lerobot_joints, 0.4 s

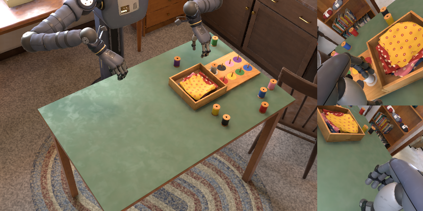R joints 47 74 -30 123 84 -69 8, 472 -274 173, 7 5 -100, 81 57 9, 29, tips 15 25 124, 21 69 125, 4 69 125, -13 70 121, -27 72 110. L joints 66 46 -58 123 47 -99 68, 513 177 131, 0 0 -100, -99 -11 0, 52, tips 15 -14 124, 24 -81 126, 6 -80 125, -10 -40 66, -21 -39 60. Torso joints 641. Base. Camera 1520 -838 1310, -52 40 -75, 57 82 4
{"right_j1.pos": 46.6, "right_j2.pos": 74.1, "right_j3.pos": -30.3, "right_j4.pos": 122.8, "right_j5.pos": 84.4, "right_j6.pos": -68.7, "right_j7.pos": 7.7, "right_grip.pos": 31, "right_thumb_x.pos": 15.1, "right_thumb_y.pos": 24.6, "right_thumb_z.pos": 124.1, "right_index_x.pos": 21.1, "right_index_y.pos": 69.0, "right_index_z.pos": 125.4, "right_middle_x.pos": 3.8, "right_middle_y.pos": 69.1, "right_middle_z.pos": 124.9, "right_ring_x.pos": -12.8, "right_ring_y.pos": 69.6, "right_ring_z.pos": 121.3, "right_little_x.pos": -27.3, "right_little_y.pos": 72.0, "right_little_z.pos": 109.5, "left_j1.pos": 65.9, "left_j2.pos": 45.7, "left_j3.pos": -57.6, "left_j4.pos": 123.1, "left_j5.pos": 46.6, "left_j6.pos": -99.4, "left_j7.pos": 67.5, "left_grip.pos": 54, "left_thumb_x.pos": 14.6, "left_thumb_y.pos": -13.5, "left_thumb_z.pos": 124.1, "left_index_x.pos": 24.0, "left_index_y.pos": -80.5, "left_index_z.pos": 125.5, "left_middle_x.pos": 6.2, "left_middle_y.pos": -80.4, "left_middle_z.pos": 125.5, "left_ring_x.pos": -9.9, "left_ring_y.pos": -40.3, "left_ring_z.pos": 66.2, "left_little_x.pos": -21.5, "left_little_y.pos": -39.4, "left_little_z.pos": 59.8, "t1.pos": 641.5, "forward.pos": 0.0, "left.pos": 0.0, "turn_left.pos": 0.0}

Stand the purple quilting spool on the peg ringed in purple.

{"right_j1.pos": 46.4, "right_j2.pos": 74.1, "right_j3.pos": -30.4, "right_j4.pos": 122.9, "right_j5.pos": 84.3, "right_j6.pos": -68.5, "right_j7.pos": 7.7, "right_grip.pos": 31, "right_thumb_x.pos": 15.3, "right_thumb_y.pos": 24.5, "right_thumb_z.pos": 124.1, "right_index_x.pos": 21.1, "right_index_y.pos": 69.5, "right_index_z.pos": 124.6, "right_middle_x.pos": 3.8, "right_middle_y.pos": 69.1, "right_middle_z.pos": 124.9, "right_ring_x.pos": -12.7, "right_ring_y.pos": 69.7, "right_ring_z.pos": 121.2, "right_little_x.pos": -27.3, "right_little_y.pos": 72.1, "right_little_z.pos": 109.5, "left_j1.pos": 67.2, "left_j2.pos": 42.6, "left_j3.pos": -61.7, "left_j4.pos": 130.7, "left_j5.pos": 46.5, "left_j6.pos": -104.6, "left_j7.pos": 75.9, "left_grip.pos": 54, "left_thumb_x.pos": 14.7, "left_thumb_y.pos": -13.8, "left_thumb_z.pos": 124.2, "left_index_x.pos": 23.9, "left_index_y.pos": -80.6, "left_index_z.pos": 125.5, "left_middle_x.pos": 6.2, "left_middle_y.pos": -80.3, "left_middle_z.pos": 125.6, "left_ring_x.pos": -9.9, "left_ring_y.pos": -40.2, "left_ring_z.pos": 66.0, "left_little_x.pos": -21.1, "left_little_y.pos": -39.4, "left_little_z.pos": 59.5, "t1.pos": 642.6, "forward.pos": 0.1, "left.pos": 0.0, "turn_left.pos": 0.0}
